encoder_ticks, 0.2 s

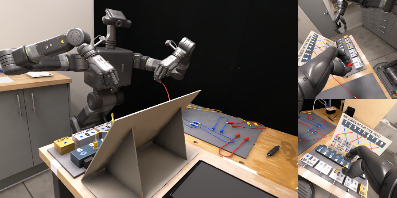R joints 104 76 -74 117 95 -74 39, 431 -274 1089, -4 26 -97, 99 17 0, 27, tips 15 26 124, 24 68 126, 6 68 125, -10 40 66, -22 39 59. L joints 86 23 -50 84 109 -93 -12, 438 20 1101, -31 -9 -95, -12 99 -6, 8, tips 15 -36 124, 24 -60 125, 6 -59 125, -10 -42 56, -22 -42 50. Torso joints 256. Base. Camera 1047 -684 1292, -65 69 -32, 70 70 8
3237,2915,1208,3384,3127,1211,2493,27,15,26,124,24,68,126,6,68,125,-10,40,66,-22,39,59,3030,2307,1478,3004,3290,988,1914,8,15,-36,124,24,-60,125,6,-59,125,-10,-42,56,-22,-42,50,256,0,0,2048

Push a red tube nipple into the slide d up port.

3237,2915,1209,3384,3127,1211,2494,28,15,25,124,24,68,125,6,69,125,-10,40,66,-21,39,59,3079,2289,1489,2984,3302,997,2049,0,16,-48,120,23,-54,123,6,-53,122,-11,-42,57,-22,-42,50,256,0,0,2048
